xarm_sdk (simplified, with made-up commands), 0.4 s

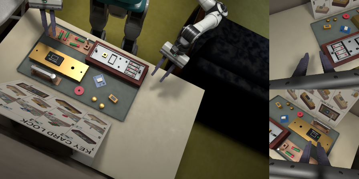R 467 -240 155, 51 12 -85, 26 -97 2, 20. L 529 304 130, 48 -23 -85, -43 -90 0, 41. Base. Camera 944 121 1044, -33 9 -94, -21 96 16
right.set_servo_cartesian([467.1, -240.1, 154.6, 178.8, -31.3, 15.5])
right.set_gripper_position(136)
left.set_servo_cartesian([528.7, 303.9, 130.0, 179.7, -32.1, -25.1])
left.set_gripper_position(269)
base.move(0.0, 0.0, 0.0)

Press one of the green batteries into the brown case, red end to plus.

right.set_servo_cartesian([405.1, -240.9, 78.6, 180.0, -20.2, -2.1])
left.set_servo_cartesian([530.7, 305.5, 123.3, 180.2, -31.6, -24.4])
base.move(-0.1, 0.0, 0.0)
